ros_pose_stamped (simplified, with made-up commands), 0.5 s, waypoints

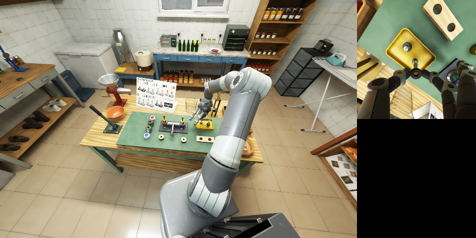R 586 -283 154, -1 5 -100, -26 96 5, 23, tips 0 -26 175, 30 105 172, 0 21 177, -30 103 173. Base. Head -19 49. Camera 14 131 897, 62 -21 -75, -33 -94 0
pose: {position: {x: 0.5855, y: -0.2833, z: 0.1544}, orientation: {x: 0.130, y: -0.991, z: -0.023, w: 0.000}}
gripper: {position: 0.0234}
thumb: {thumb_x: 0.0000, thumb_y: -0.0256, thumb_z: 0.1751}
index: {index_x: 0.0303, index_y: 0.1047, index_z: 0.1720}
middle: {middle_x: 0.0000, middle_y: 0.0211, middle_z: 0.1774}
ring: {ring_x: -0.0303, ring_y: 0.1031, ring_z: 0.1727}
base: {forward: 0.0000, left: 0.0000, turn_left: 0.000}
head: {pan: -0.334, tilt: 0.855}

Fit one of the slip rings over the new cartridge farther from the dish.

pose: {position: {x: 0.6020, y: -0.2193, z: 0.2281}, orientation: {x: 0.101, y: -0.995, z: -0.025, w: 0.004}}
gripper: {position: 0.0085}
thumb: {thumb_x: 0.0000, thumb_y: -0.0174, thumb_z: 0.1728}
index: {index_x: 0.0303, index_y: 0.0978, index_z: 0.1749}
middle: {middle_x: 0.0000, middle_y: 0.0082, middle_z: 0.1729}
ring: {ring_x: -0.0303, ring_y: 0.0994, ring_z: 0.1749}
base: {forward: 0.0001, left: 0.0000, turn_left: 0.000}
head: {pan: -0.332, tilt: 0.857}
